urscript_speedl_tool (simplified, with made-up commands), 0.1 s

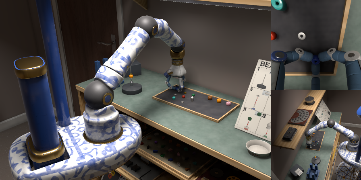R 187 682 1452, 0 100 0, -27 0 96, 12, tips 0 -15 132, 12 7 132, -12 7 132. Base. Camera 694, -2 42 91, 100 5 0

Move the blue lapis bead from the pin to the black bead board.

speedl(in_tool([0.000, 0.000, 0.000, 0.00, 0.00, 0.00]), a=5)
rq_move(255)
set_thumb([0.000, -0.015, 0.008])
set_index([0.019, 0.001, 0.019])
set_middle([0.000, 0.000, 0.000])
set_base([0.000, 0.000, 0.00])
